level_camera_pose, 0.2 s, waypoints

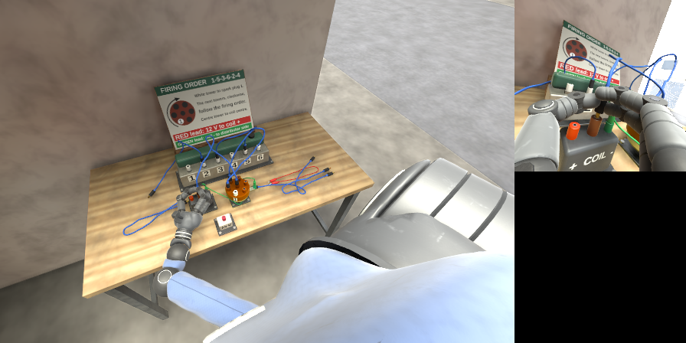R -252 768 558, 12 -19 97, 96 -24 -17, 0, tips 0 -11 160, 15 2 155, -15 16 163. Base. Head -38 50. Camera 900, 0 76 64, 100 0 0
R437692389512481597596476483000t500500500i500500500m500500500 B500500500 E500500

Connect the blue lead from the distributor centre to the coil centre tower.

R437693389512479597596476483000t500517486i500497497m500476487
